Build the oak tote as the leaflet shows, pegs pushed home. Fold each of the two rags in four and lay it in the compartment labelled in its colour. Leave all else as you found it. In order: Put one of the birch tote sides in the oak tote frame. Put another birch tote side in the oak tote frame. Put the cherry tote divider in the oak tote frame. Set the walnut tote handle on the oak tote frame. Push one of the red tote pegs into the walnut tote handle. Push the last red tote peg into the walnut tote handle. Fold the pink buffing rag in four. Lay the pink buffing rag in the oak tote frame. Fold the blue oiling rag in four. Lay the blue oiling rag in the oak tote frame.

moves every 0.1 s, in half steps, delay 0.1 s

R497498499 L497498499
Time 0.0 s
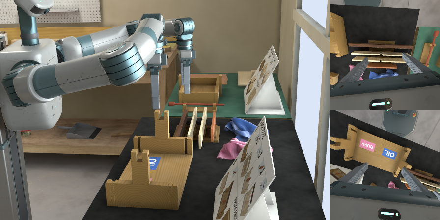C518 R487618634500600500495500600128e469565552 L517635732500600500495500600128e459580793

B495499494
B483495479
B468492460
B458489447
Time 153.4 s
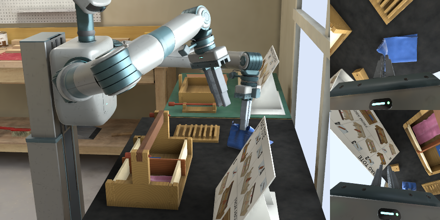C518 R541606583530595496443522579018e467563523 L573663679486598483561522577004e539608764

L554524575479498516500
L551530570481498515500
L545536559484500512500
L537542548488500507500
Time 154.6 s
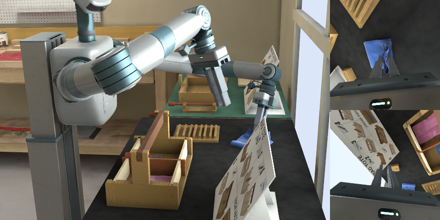C518 R541606583530595495443522579018e467563523 L590678700474591467556542571020e536617770

L515468522508498486500
L509464516509496476532
L495466499509494463500
L478470482509494451540
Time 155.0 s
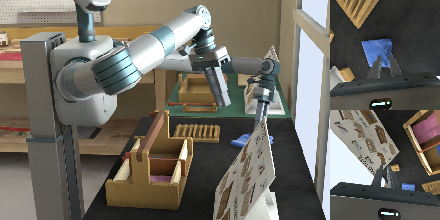C518 R541606583530595495443522579018e467563523 L592673703485595472559531574052e534613775

L463478464506492441534
L453480451504492435500
L452484449501494442500e476504543
L461484456499496454500e486502524
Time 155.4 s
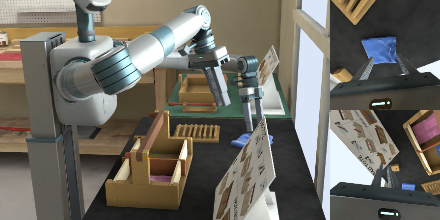C518 R541606583530595495443522579018e467563523 L586670696519595476562507578086e529613785

L475488473499498473500
L487494485
hold
hold
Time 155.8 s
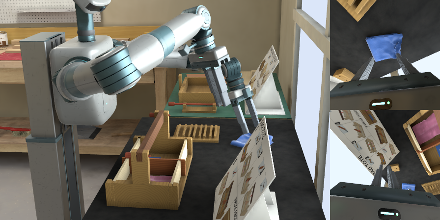C518 R541606583530595495443522579018e467563523 L583669692531592476562500579086e528613787

L497498502
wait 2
L496506500500500500496
L494516497500500500476
L489530493
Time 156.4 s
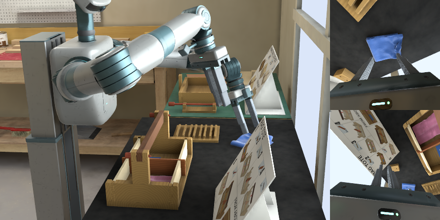C518 R541606583530595495443522579018e467563523 L583670692531592476562500579068e528614787

L488540491
L489544493
L491542496499500498507
L497532502
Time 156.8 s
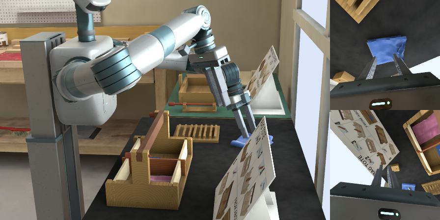C518 R541606583530595495443522579018e467563523 L581676691530592476562500579066e528618786

L501524506500500500510
L505514509500500500500
L506508510500500500511
L506504510
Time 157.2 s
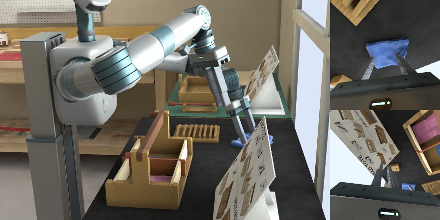C518 R541606583530595495443522579018e467563523 L581680692531592476562500579079e527619786

L507504512
L506506510
L504510507
L500508504
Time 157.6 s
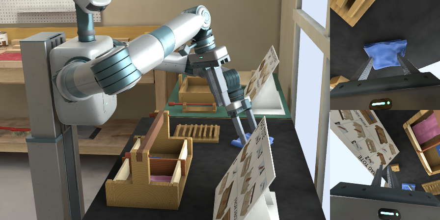C518 R541606583530595495443522579018e467563523 L582681693531592476562500579090e526620787

L499508503
hold
hold
hold
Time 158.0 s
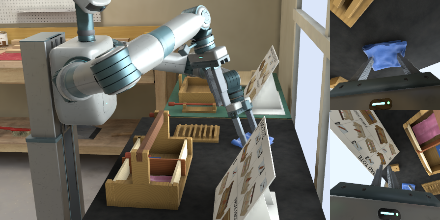C518 R541606583530595495443522579018e467563523 L583682693531592475562500579090e526620787

hold
L498504501500500500490
L499504503500500500490
L499504503500500500490
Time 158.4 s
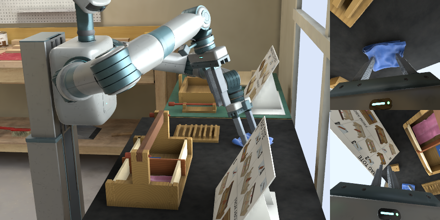C518 R541606583530595495443522579018e467563523 L583682694531592475562500579080e526620787

L499504503500500500490
L499504503500500500490
L499504503500500500490
L500504504499500503490
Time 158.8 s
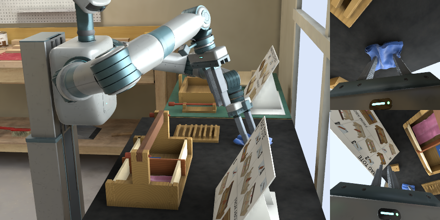C518 R541606583530595495443522579018e467563523 L583682694531592476562500579060e526620787

L500504504499500503490
L500504504499500503490
L500504504500500500490
L500504504500500500490
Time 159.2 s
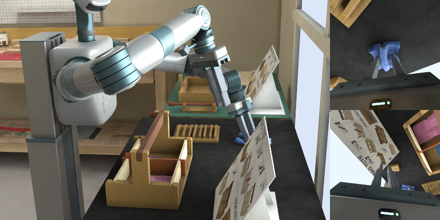C518 R541606583530595495443522579018e467563523 L584682694531592476562500579040e526620788

L500504504500500500490
L499504503498500501490
L499504503498500501490
L499504503500500500490
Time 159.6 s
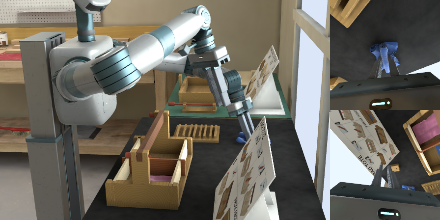C518 R541606583530595495443522579018e467563523 L584682695531592475562500578021e526620788

L498504501500500500490
L498500501501500502493
L497484502501500502493
L497464502
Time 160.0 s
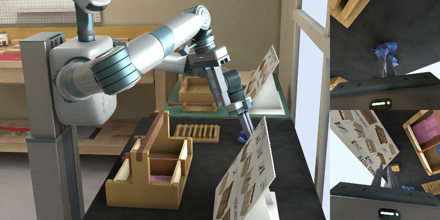C518 R541606583530595495443522579018e467563523 L584682695531592476562500578008e526620788

L498438501
L498422501e512456500
L497424499e510460501
L496438500e509466500
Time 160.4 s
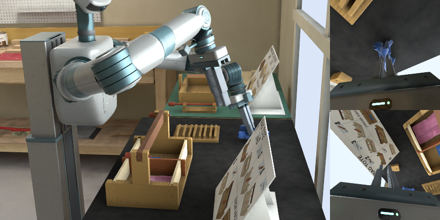C518 R541606583530595495443522579018e467563523 L584671695531592476562500578007e527614788

L497462499
hold
L498492501
hold
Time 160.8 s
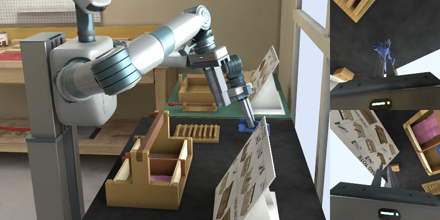C518 R541606583530595495443522579018e467563523 L584667695530592476562500578007e528612788

hold
L498498501
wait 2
L494488497500504500500
L486478492500510500500
L472460479503526498500
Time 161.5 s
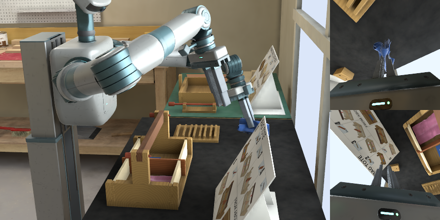C518 R541606583530595495443522579018e467563523 L584666695530592475563500578007e528611788

L456448463505544497500
L434440445507566496500
L419438431509582495500
L407440426510592494500
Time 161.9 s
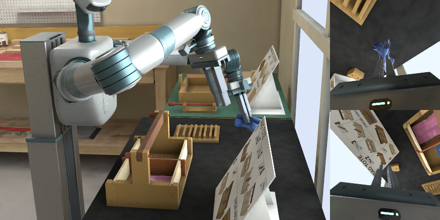C518 R541606583530595495443522579018e467563523 L578659690526592472577498564007e529608787

L402442422510598494500
L401442423513598495500
L401442423513600495500e537458424
L401442423513598495500e537456416
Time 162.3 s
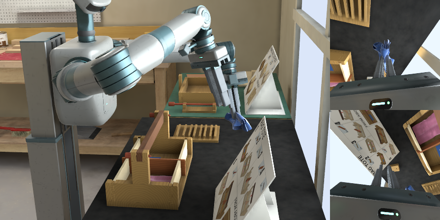C518 R541606583530595495443522579018e467563523 L561649676511594468599491509007e535601777

L400442426511598496500e535456408
L400444426511598496500e535458400
L401442428511600496500
L402444429510600494500
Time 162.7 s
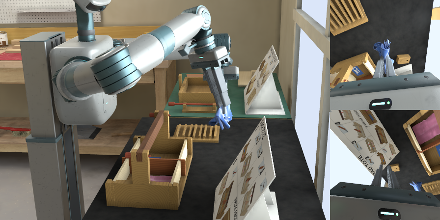C518 R541606583530595495443522579018e467563523 L545640663497596473588490454007e541593761

L405442430510600494500
L405442430510598494500
L406444432513598495500
L407446434513596495500e500448359
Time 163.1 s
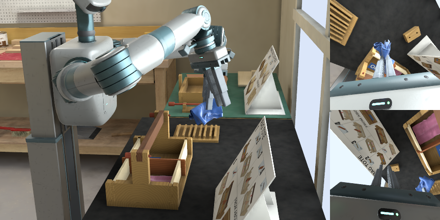C518 R541606583530595495443522579018e467563523 L530631651487598484550492414007e544586740

L410456436511594496500e490430370
L422482443509582495500e486444386
L437512455507568496500e488476410
L458548471503546498500e495520438
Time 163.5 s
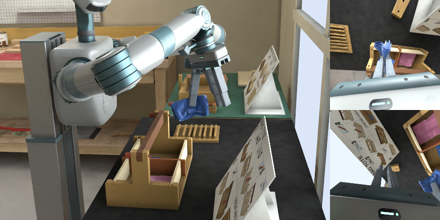C518 R541606583530595495443522579018e467563523 L516625640486599498501498400007e543577721

L477568483502528499500
L488570495
L495554499
L497532502
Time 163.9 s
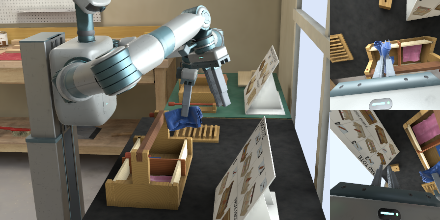C518 R541606583530595495443522579018e467563523 L512635637486599502484500401007e543583716

hold
L497504502
hold
hold
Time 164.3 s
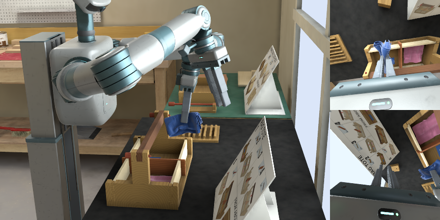C518 R541606583530595495443522579018e467563523 L512638637486599502484500401007e543585716

hold
L493508504
L484520504501500502500
L470542508502502503500
L457560509502502508500
L442574512502500512500
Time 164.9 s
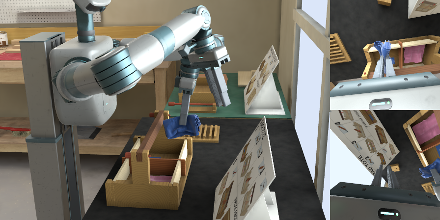C518 R541606583530595495443522579018e467563523 L509642637485599503484500401007e543589716

L434578513504500519500
L428576516505500525500
L430572515504500528500
L436572513504500528500e494578506
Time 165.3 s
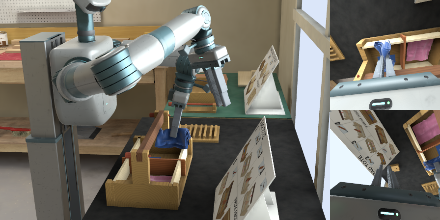C518 R541606583530595495443522579018e467563523 L499655639475597505484501401007e543601715

L444570511502500524500
L459568509503500517500
L469566506
L480558505
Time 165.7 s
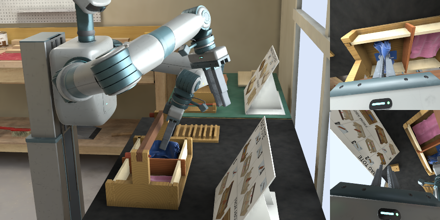C518 R541606583530595495443522579018e467563523 L491667640463592507484500401007e542612716

L486550503
L493540504
L498532504
L499524503
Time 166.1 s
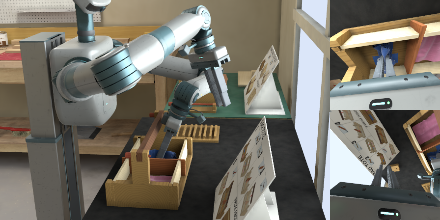C518 R541606583530595495443522579018e467563523 L489675641462592507484501401007e541618717

L499516503
L498512501
hold
hold
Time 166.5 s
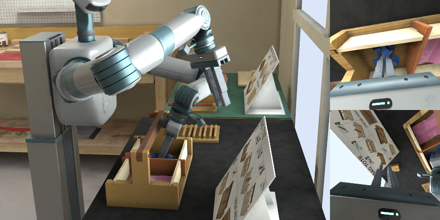C518 R541606583530595495443522579018e467563523 L488677641462592507484500401007e540619717

hold
L501506502500500500508
L503506501500500500523
L504502502
L504502502499500498515
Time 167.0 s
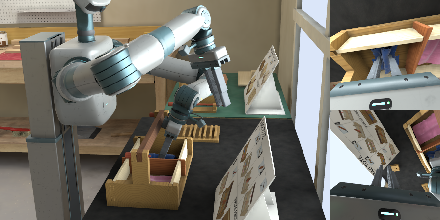C518 R541606583530595496443522579018e467563523 L489677640461592507484501401030e540619717

L504502502
L504502502
hold
L503502501500500500500
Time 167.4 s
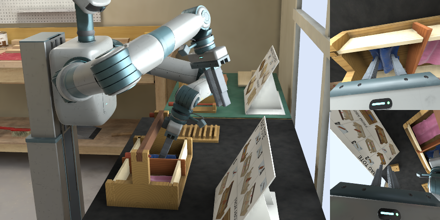C518 R541606583530595495443522579018e467563523 L489677640462592507484500401044e540619717

hold
hold
hold
L499502503499500498514
